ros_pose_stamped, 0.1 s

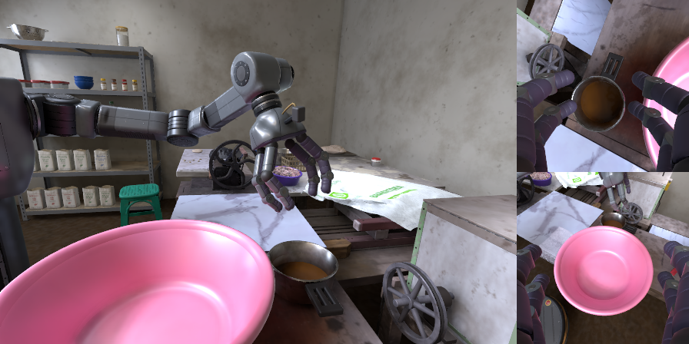R 584 -42 1150, 25 78 -58, 96 -27 4, 151, tips 22 -87 176, 22 87 176, -22 87 176, -22 -87 176. L 809 359 963, 47 -3 -88, -40 -90 -18, 72, tips 22 46 176, 22 -46 176, -22 -46 176, -22 46 176. Camera 1009 -94 1136, -54 80 -26, 83 56 3
right_pose: {position: {x: 0.5841, y: -0.0422, z: 1.1504}, orientation: {x: -0.702, y: -0.544, z: -0.378, w: 0.261}}
right_gripper: {position: 0.1513}
right_thumb: {thumb_x: 0.0221, thumb_y: -0.0874, thumb_z: 0.1760}
right_index: {index_x: 0.0221, index_y: 0.0872, index_z: 0.1761}
right_middle: {middle_x: -0.0221, middle_y: 0.0872, middle_z: 0.1761}
right_ring: {ring_x: -0.0221, ring_y: -0.0872, ring_z: 0.1761}
left_pose: {position: {x: 0.8092, y: 0.3586, z: 0.9627}, orientation: {x: -0.943, y: 0.224, z: -0.242, w: 0.040}}
left_gripper: {position: 0.0725}
left_thumb: {thumb_x: 0.0221, thumb_y: 0.0458, thumb_z: 0.1759}
left_index: {index_x: 0.0221, index_y: -0.0459, index_z: 0.1758}
left_middle: {middle_x: -0.0221, middle_y: -0.0459, middle_z: 0.1758}
left_ring: {ring_x: -0.0221, ring_y: 0.0461, ring_z: 0.1760}

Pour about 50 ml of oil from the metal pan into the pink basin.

right_pose: {position: {x: 0.5841, y: -0.0422, z: 1.1504}, orientation: {x: -0.702, y: -0.544, z: -0.378, w: 0.262}}
left_pose: {position: {x: 0.8448, y: 0.3496, z: 0.9222}, orientation: {x: -0.935, y: 0.271, z: -0.224, w: 0.031}}
left_gripper: {position: 0.0736}
left_thumb: {thumb_x: 0.0221, thumb_y: 0.0459, thumb_z: 0.1760}
left_index: {index_x: 0.0221, index_y: -0.0467, index_z: 0.1760}
left_middle: {middle_x: -0.0221, middle_y: -0.0467, middle_z: 0.1760}
left_ring: {ring_x: -0.0221, ring_y: 0.0465, ring_z: 0.1760}
